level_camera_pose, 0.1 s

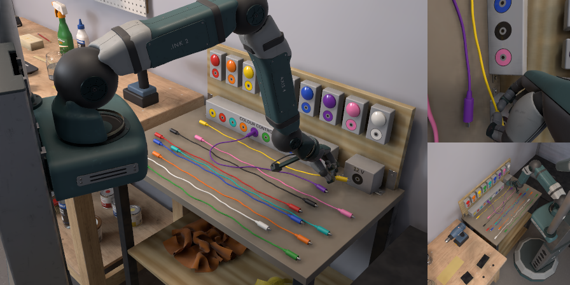R 333 764 1097, 60 76 -24, 38 0 92, 0, tips 18 36 106, 19 55 108, 7 44 63. Base. Camera 1656, 0 51 86, 100 1 0
R583691524560576476538500592000t500500500i500500500m500500500 B500500500

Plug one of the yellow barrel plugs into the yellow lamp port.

R583685524561575474534505594000t501504498i501497498
